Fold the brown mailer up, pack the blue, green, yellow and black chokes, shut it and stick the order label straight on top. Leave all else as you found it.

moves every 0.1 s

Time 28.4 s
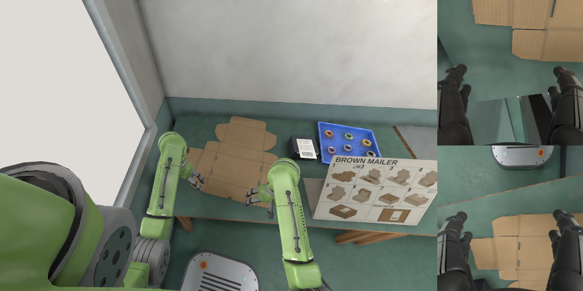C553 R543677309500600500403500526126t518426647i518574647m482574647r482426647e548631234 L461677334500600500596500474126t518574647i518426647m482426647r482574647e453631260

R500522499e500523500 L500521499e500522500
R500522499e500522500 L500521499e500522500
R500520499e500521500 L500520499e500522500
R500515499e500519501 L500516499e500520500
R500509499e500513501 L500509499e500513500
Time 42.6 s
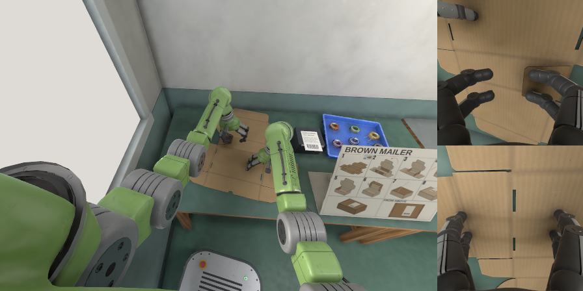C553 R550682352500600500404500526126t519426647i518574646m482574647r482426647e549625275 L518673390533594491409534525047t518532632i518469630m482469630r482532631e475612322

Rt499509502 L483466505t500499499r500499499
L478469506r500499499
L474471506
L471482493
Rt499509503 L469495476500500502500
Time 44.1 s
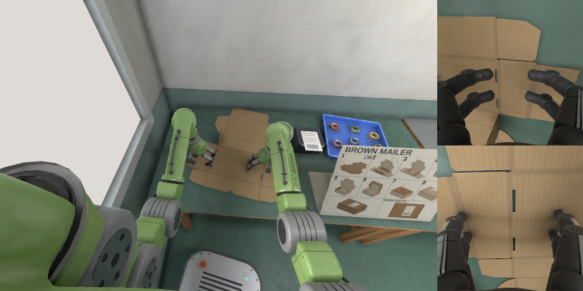C553 R550683352500600500404500527126t518426647i518574647m482574647r482426647e549625275 L478675355516599497405516526046t518531631i518469630m482469630r482531631e458633286

L478519471501500506500
L479518472501500506500
L487513481500500504500
Rt500509503 L496505493
Rm500497501 L500501500
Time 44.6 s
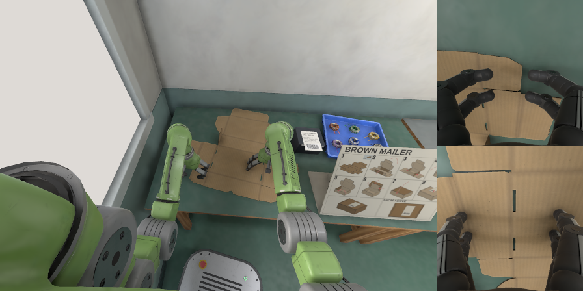C553 R550683352500600501404500527126t518426647i518574647m482574647r482426647e549625275 L470681346509600498404509526046t518531631i518469630m482469630r482531631e455638274

hold
hold
hold
Rm500496501 L501509502
L501516503500501501500
Rm500497500r500504501 L501515502
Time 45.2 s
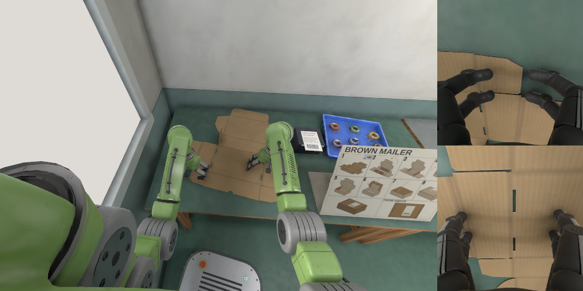C553 R550683352500600501404500526126t518426647i518574647m482574647r482426647e549625275 L470684346509600497404509526046t518531631i518469630m482469630r482531631e456639274

Rt500508503 L502509501
Rm500497501 L504505499
L507502499
L509502498
L508501498
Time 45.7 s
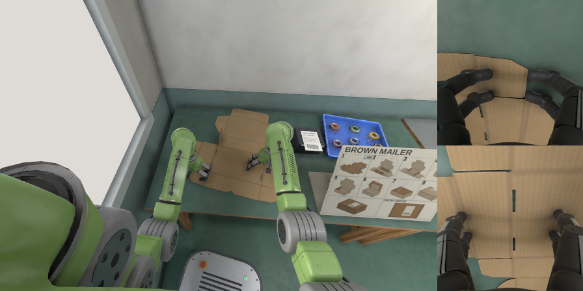C553 R550683352500600500404500526126t518426647i518574647m482574646r482426646e549625275 L472686346508600498404508527046t518531630i518469630m482469630r482531630e456640273

Ri500491502r500504502 L506501498
L504499499
Rt499508502 L504496499
L504492499t500496499r500497500
L504488499500500499500
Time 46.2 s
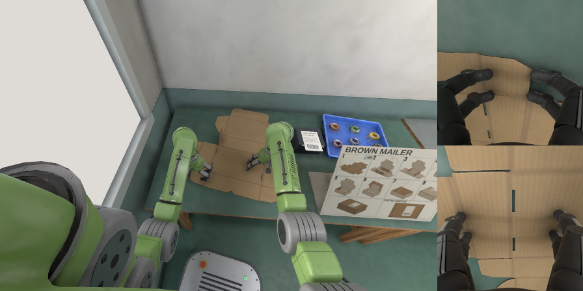C553 R550683352500600501404500526126t518425646i518574646m482574646r482425646e550626275 L474684345508600498404508527049t518534632i518469630m482469630r482533631e456639273

Ri500492503 L505484499499500498500t500495499r500496500
Rt500509503 L508481499498500496500
Rr500505502 L511479498498500493500t500494498r500496499
R500514496i500492504m500498502 L514479497498500491500r500495499
L518481496497500491500t500493498
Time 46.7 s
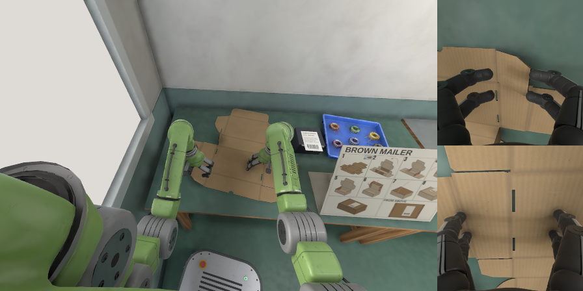C553 R550683352500600501403500526126t518425646i518574646m482574647r482425646e550626275 L477674344516599496405517527048t518533631i518469630m482469630r482532631e456635274

Rt500509504 L522484495496500491500
Rt500509504m500498501r500505502e499506497 L525487494496500490500t500495499r500496500e500485498
L526491493497500490500r500498501
Rt500509503r500505502 L526496493497500491500r500500502
Rt500509503m500498500 L526501493t500501501r500502503
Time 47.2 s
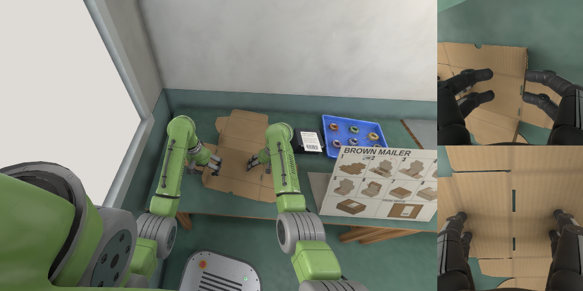C553 R550684352500600501403500526126t518426647i518574647m482574647r482426647e549627275 L489668341531595492409532525041t518526629i518469630m482469630r482526628e456630274

L525505493t500500501i500503500m500503500r500501502
Ri500492503 L522511494i500503499m500503499r500499501
L519515495t500496500i500510497m500510497r500493499
L516517496t500492498i500515495m500515495r500487496
Rt500508503 L514517497t500495499i500508498m500508498r500493498
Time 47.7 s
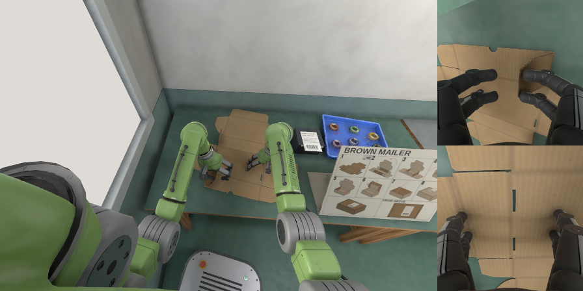C553 R550683352500600501403500526126t518426647i518574647m482574646r482426647e549627275 L499672338532594491409534525033t518524629i518475629m482475629r482522629e458633273

Rt500508502 L513517497t500498500i500501500m500501500r500498500
Rt500507502 L511517498t500498501i500500502m500500502r500500502
L508517499t500497501i500502501m500502501r500498501
L505516499t500496499i500505499m500505499r500495499
Ri500492502 L503513500t500495498i500507498m500507498r500493498
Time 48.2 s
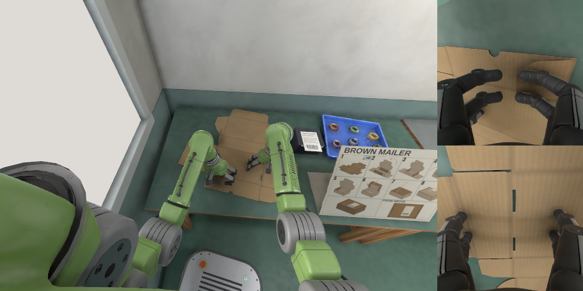C553 R550683352500600501403500526126t518426647i518574647m482574646r482426647e549627275 L504682337533594491409534525019t518518629i518483628m482483628r482515628e458636272

L502510500t500502502i500498503m500498503r500504503
L501506500
Lt500505504r500507503
L500503500t500505504i500498501m500498501r500505502
Ri500492503r500504501 Lt500505503r500505502
hold
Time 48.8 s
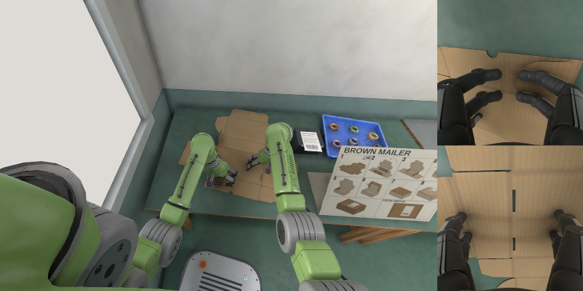C553 R550684352500600501403500526126t518426646i518574646m482574646r482426646e549627275 L505683337533594491409534525021t518518630i518481631m482481631r482518630e458637272

Lt500505503r500505502
Lt500506503
Ri500492504
Lt500506503
Ri500491504 L498502500t500508503i500498500m500498500r500507502
L492492497498501501500
L485481494496502502500t500507503r500506502
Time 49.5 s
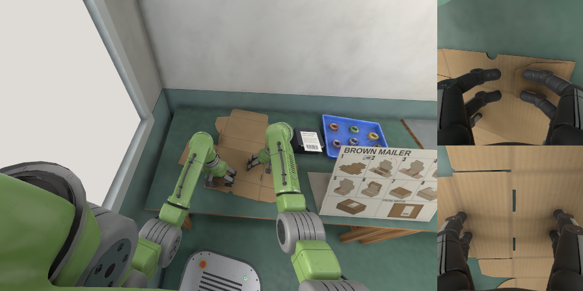C553 R550683352500600500403500526126t519426647i518574647m482574646r482426646e549627275 L502681336532594489409533525029t518525632i518479631m482479631r482524632e458636271

Rm500498502r500504502 L478478490495502503500r500501500
L472483486493503505500t500498499r500497499
L468491483492503506500t500496498
Rt500507503i500492503m500497501 L468497483491503507500t500493498i500503500m500503500r500496499
L474502484492503506500t500493499i500505500m500505500r500495500
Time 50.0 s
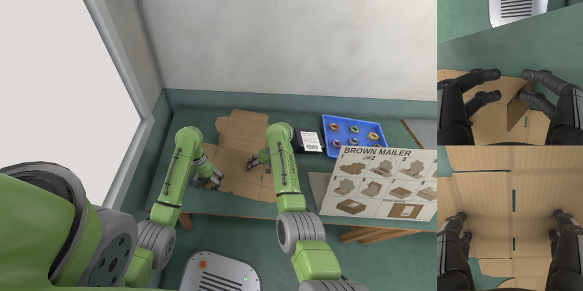C553 R550683352500600501403500526126t518426647i518574647m482574647r482426647e549627275 L489675328523595478408529526027t518522631i518479631m482479631r482522631e456629269

Ri500492502 L483504486494502505500t500495499i500505500m500505500r500495500
Rm500498500 L496504491496501503500t500497500i500504500m500504500r500495500
Rt500507502 L507502496t500497500r500496500
L508501499t500497500
Lt500498498i500506497m500506497r500494497
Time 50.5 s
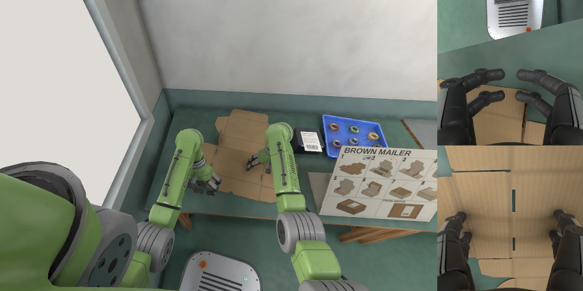C553 R550684352500600501403500526126t518425646i518574646m482574646r482426647e549627275 L486676323519594472407526526015t518516631i518485631m482485631r482516631e456627267

Lt500499500i500501500m500501500r500499500
L501500501
L501499502
L502495507
Ri500492503 L504491512i500499500m500499500
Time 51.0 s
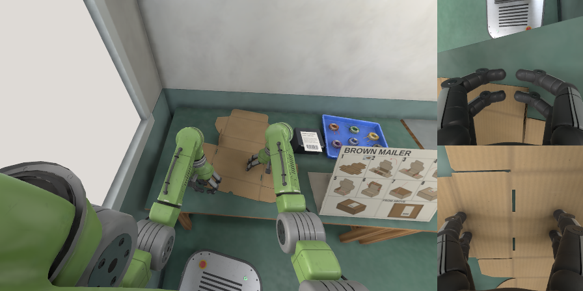C553 R550684352500600501403500526126t518425646i518574646m482574646r482426647e549627275 L487674325519594472407526526013t518515631i518486631m482486631r482514631e456626269

Re500506496 L506487517e504484516
Re500507496 L507485521e505480519
Rt500507503 L507485526
L508486529
L509489531
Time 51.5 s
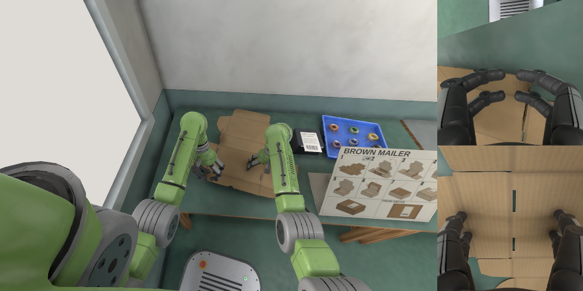C553 R550684352501600501404500528126t519426647i518574646m482574646r482426647e549628276 L490668337519594472407526525013t518515631i518485631m482485631r482514631e459619279

L510493531
L510499530r500501500
Ri500492504 L509504528
Rt499506502 L507507524r500502501
L506506520t500503500i500497500m500497500r500506502
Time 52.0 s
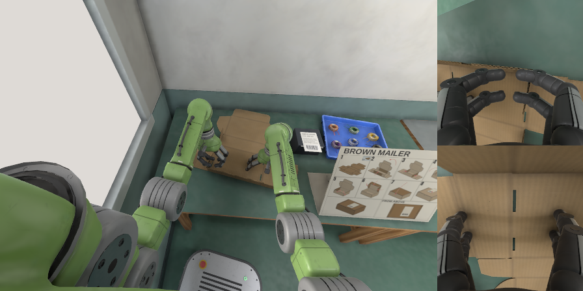C553 R550684352500600501404500528126t519426647i518574647m482574646r482426647e549628275 L494668351519594472407526526013t518515631i518485631m482485631r482513629e463617294

L506493523502500500500t500508500i500492500m500492500r500513503
Rt499505502i500491503r500504501 L505481529504500500500t500513501i500487500m500487500r500521502
R500514494 L498484535509498501500t500514501i500486500m500486500r500522501
L488495537513497502500r500512499
L472505530513498502500r500502500
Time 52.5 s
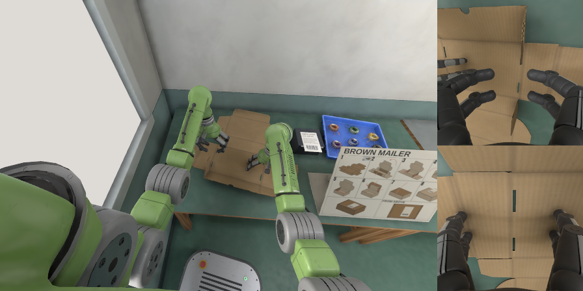C553 R550684352500600500404500528126t519426647i518574647m482574646r482426646e549628275 L493663366518597483406522526043t518530632i518471631m482471631r482535631e464615303

R500513494m500498502 L458512521510498503500r500496500
L453517515507499503500t500500499
Rt499504501 L455519513506499503500
L460523511504499504500t500499499
Ri500491502 L464527509503500504500
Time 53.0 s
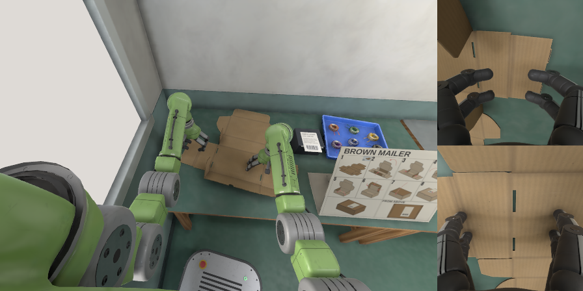C553 R550684352500600501404500528126t519426646i518574647m482574647r482426646e549628275 L468673375512599495404513527046t518531631i518469631m482469631r482531631e457622302

R500513495m500497500 L468530508502500504500
L472529508502500504500
L483519505
Rr500504502
Ri500492503
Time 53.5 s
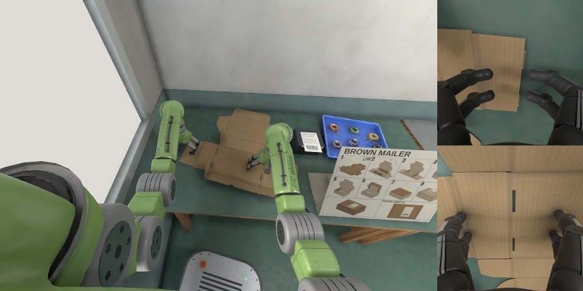C553 R550684352500600501404500528126t519425646i518574646m482574646r482426646e549628275 L459683378509600497404509527046t518531631i518469631m482469631r482531631e454626303

Rm500498501
Ri500492504
Rt499505502
hold
L502500499
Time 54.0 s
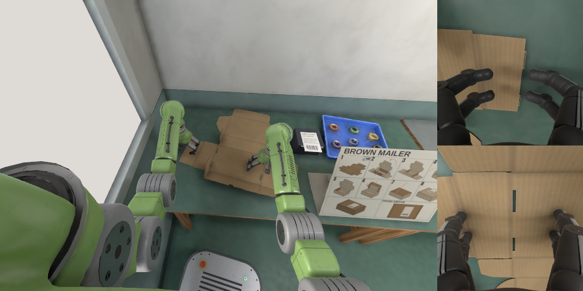C553 R550684352500600501404500528126t519426646i518574647m482574646r482426647e549628275 L459683378509600497404509527046t518531631i518469631m482469631r482531631e454626303

hold
Rt498505502
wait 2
L502500505500501500500
L503501509500502500500
L503508508
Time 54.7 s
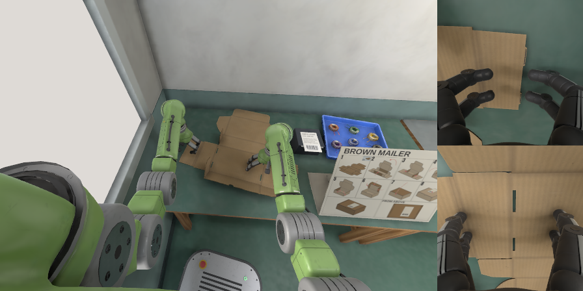C553 R550684352500600501404500528126t518426646i518574647m482574646r482426647e549628275 L459683380509600497405509528046t518531631i518469631m482469631r482531631e454625305

Ri500492502 L502515503
L501514500
Rt499506502 L501508500
L504504499
Ri500492503 L507502497
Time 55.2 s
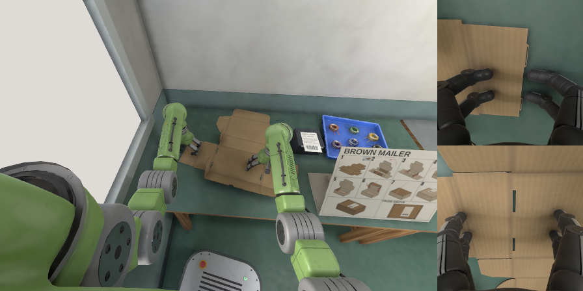C553 R550684352500600501404500528126t518426646i518574646m482574646r482426647e549628275 L460688381508600497405509529046t518531631i518469631m482469631r482531630e454626305

L509502497
R500513495t499506503m500497502 L509501497
hold
Rt499507503 L505500498
L504496499t500497499
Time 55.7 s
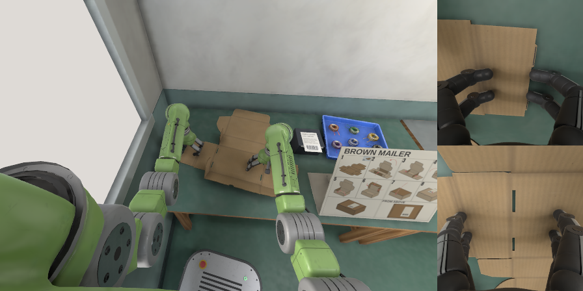C553 R550684352500600501404500528126t518425647i518574646m482574647r482426647e550628275 L463688380508600498405508529048t518534631i518469631m482469631r482533631e455627304

Rt499507502i500493503 L504492499
L505488499t500496498r500497499
Rt499506502m500497500r500505501 L506484498499500498500t500495498
L509480497498500496500t500494498r500496499
Rt500506502 L512478497498501493500r500495499
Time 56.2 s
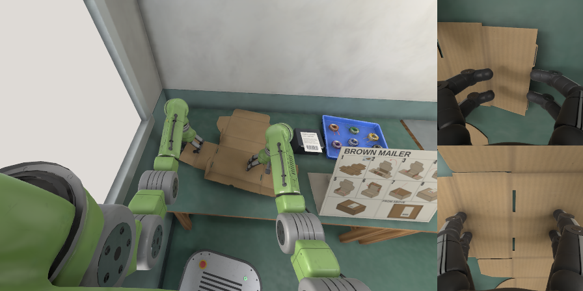C553 R550684352500600501404500528126t518425647i518574647m482574646r482426646e550628275 L464680379511599497405511529049t518534631i518469631m482469631r482534631e455624305

Ri500493503 L516478495497501491500t500493498
Rr500504502 L516481495497500491500t500493498r500494499
Rm500498501 L500493500497500494500t500493498
L483506506
L478518508t500501501r500499500
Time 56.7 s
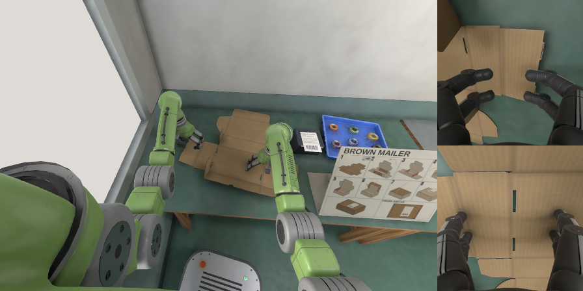C553 R550684352500600500404500527126t519426647i518574647m482574646r482426647e549628275 L464674379521597493407523529042t518527629i518469631m482469631r482528630e452621307

Rm500497502r500504502 L484525505t500503502r500502501
L493527501t500504502r500503501
L502523499501499500500
L513513496500499499500t500501500
L521502493499500497500
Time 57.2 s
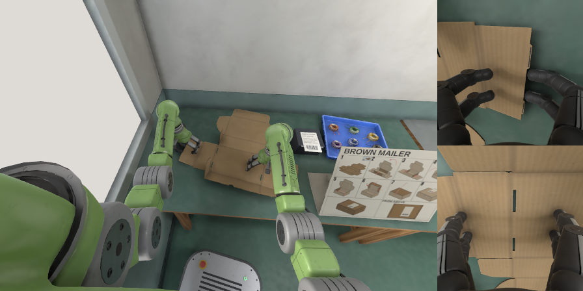C553 R550684352500600501404500527126t519426647i518574647m482574647r482426647e549628275 L462686380523597493407524528046t518531631i518469631m482469631r482531631e451624307

Rt499505502 L519489494499500495500
L513479496499500494500
L510473497499500494500
Ri500493502m500497501 L511473497498500495500
L516473496
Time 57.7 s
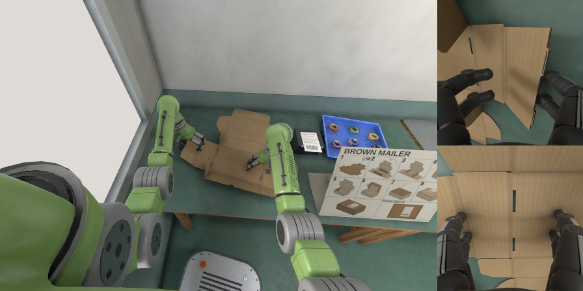C553 R550684352500600501404500527126t518426647i518574647m482574647r482426647e549628275 L469677377531595491409532528046t518531631i518469631m482469631r482532631e452621306

L520473495r500499499
L524474493
L527476492t500499499
L533480490499501499500e512495495
L538485488e513499495
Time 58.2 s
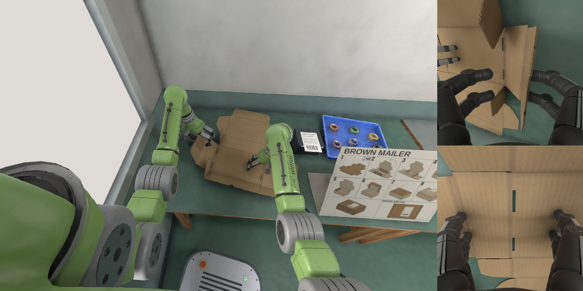C553 R550684352500600501404500527126t518425646i518574646m482574647r482426647e549628275 L482662374532594490410534528046t518531630i518469631m482469631r482531630e457617304

L539491488
L537497489
Rt499506502m500498500 L534503490
L530507491t500499501r500500501
L525510493
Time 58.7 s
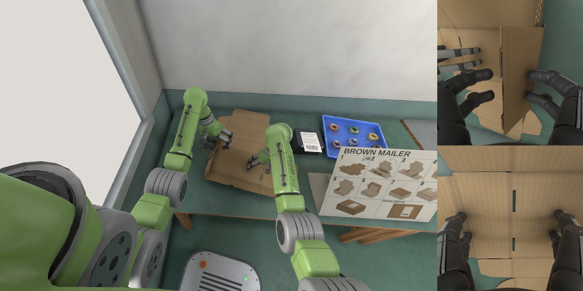C553 R550684352500600501404500527126t518426646i518574646m482574646r482426647e549628275 L500661368533594490410534528046t518531630i518469631m482469631r482531630e463618301

Rr500505501 L517509495t500500501
L497499501
Rm500497501r500504501 L477488507t500502502i500498502m500498502r500502502
Rm500497502 L466481511t500506508i500493508m500493508r500508509
L462481512t500509510i500493508m500493508r500507508
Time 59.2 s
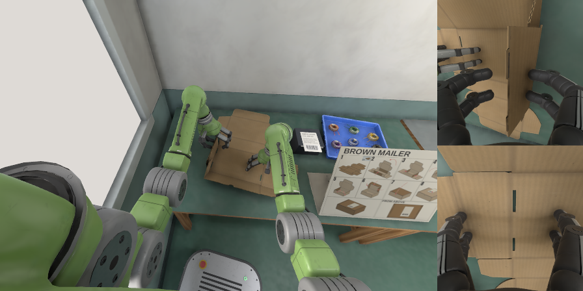C553 R550684352500600500404500527126t518426647i518574646m482574646r482426646e549628275 L496659369533594490410535528051t518533634i518466633m482466633r482534634e462616302

L461482512
Ri500492503 L461482512t500502501
L460483513
Re500506496 L461485513e485478510
L475491508t500499499e490484507
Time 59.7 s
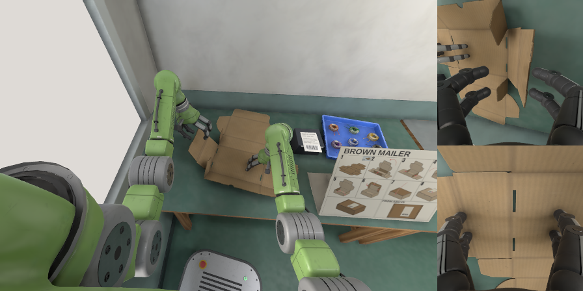C553 R550685352500600501404500527126t518426646i518574646m482574647r482426646e549629275 L475650376534594490411535528061t519538639i518461639m482461639r482539639e454607307

L491497503e497494502
Le500500500
Rr500503502 Lt500501500
R499513494 L503500498500498501500t500503504i500497504m500497504r500503504
R493513487499498500500 L509500493500492501500t500508508i500492508m500492508r500508508
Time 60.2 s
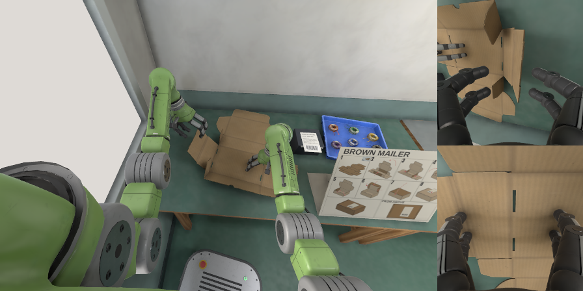C553 R550685352500600501404500527126t518425646i518574646m482574647r482426647e549629275 L472649376533594490410534527062t519539640i518461640m482461640r482539640e453606307

R487513481499497500500t499506503i500492504m500497501 L515500488499485502500t500513507i500487507m500487507r500513507
R491513485m500497501 L518499485499481502500t500516504i500484504m500485504r500515504
R498513493t500507503i500493503 L519499484499480502500t500517501i500483501m500483501r500517501
R501514496499499500500 L519500484499480502500t500518500i500482500m500482500r500518500
R501514496 L519501485498480502500t500517500i500483500m500482500r500517500
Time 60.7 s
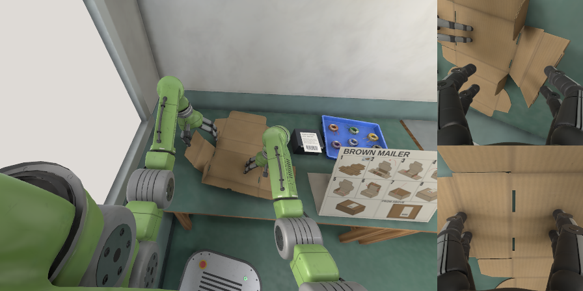C553 R547685349500600501403500525126t518426647i518574647m482574647r482426647e548630272 L481649370531595499405531496109t519563647i518437647m482437647r482563647e456610296

Rt500506502r500504501 L519501486498481502500t500512499r500511499
L519501486499481502500
L519500486499481502500t500501500i500499500
Ri500493502 L519500485499481502500m500501500r500501500
L518502485499481501500e504507482
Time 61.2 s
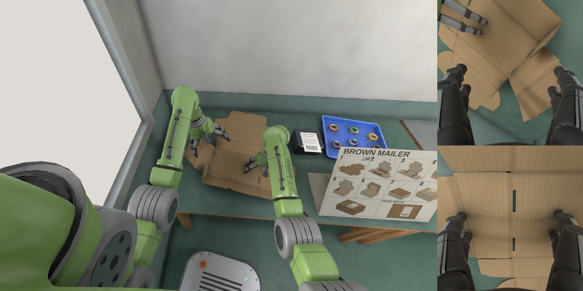C553 R547685349500600501403500525126t518426647i518574647m482574647r482426647e548630273 L490649362526596508412527462126t519574646i518426647m482426647r482574646e459612285

Rt500505501 L516504485499481501500e503511483
Re500503496 L514506484499480501500e502511482
L513507484500480500500
Rt500505502 L511509483501481500500
Rm500497501 L509512482502481500500
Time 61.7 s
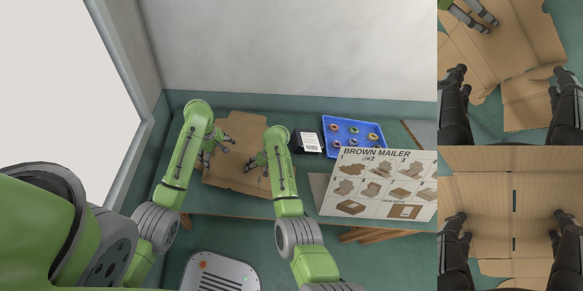C553 R547684349500600501403500525126t519426646i518574646m482574647r482426647e548629273 L497652354521596516429526435126t519574647i518426647m482426647r482574647e460617275

L507513482503481499500
L505515482503481499500
L504516482503481499500
L505517482503481499500
L505517482503481499500
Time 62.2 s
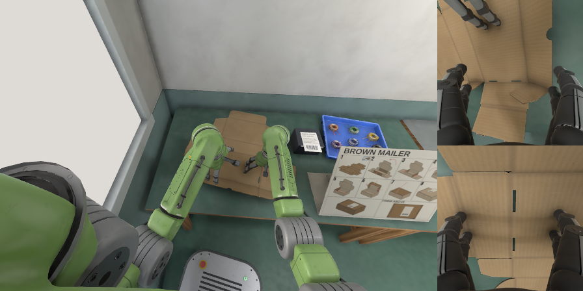C553 R547684350500600501403500525126t519426646i518574646m482574646r482426647e548629273 L500660344514595529459532415126t519574647i518426647m482426647r482574647e456621261

L504516484503482499500
Ri500492503 L502510490502489499500
Rt500506502r500503501 L501503497500496500500
L501501500
hold
